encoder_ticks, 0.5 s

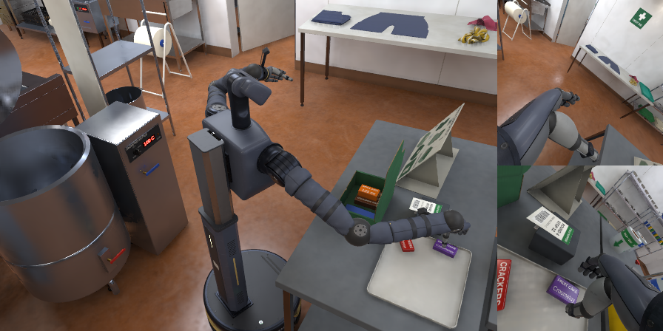R joints 21 64 0 57 83 -65 -50, 510 -661 901, 5 -6 -100, 97 25 3, 67, tips 15 6 125, 21 88 126, 4 88 125, -12 88 122, -27 87 110. L joints 73 61 -36 139 49 -109 147, 493 265 1242, 78 -42 -46, -37 -91 19, 96, tips 15 12 123, 21 -106 124, 4 -106 125, -13 -107 122, -28 -104 102. Torso joints 706. Base. Camera -591 -1058 2104, 41 66 -63, 81 -58 -8
2291,2777,2050,2693,2997,1308,1474,67,15,6,125,21,88,126,4,88,125,-12,88,122,-27,87,110,2881,2742,1635,3632,2608,808,3715,96,15,12,123,21,-106,124,4,-106,125,-13,-107,122,-28,-104,102,706,0,0,2048

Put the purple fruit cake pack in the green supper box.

2285,2770,2051,2691,2994,1320,1469,67,15,6,125,21,88,126,4,88,126,-12,88,122,-28,90,108,2881,2743,1636,3633,2608,808,3715,96,15,12,123,21,-106,124,4,-106,125,-13,-107,122,-28,-104,102,706,0,0,2048
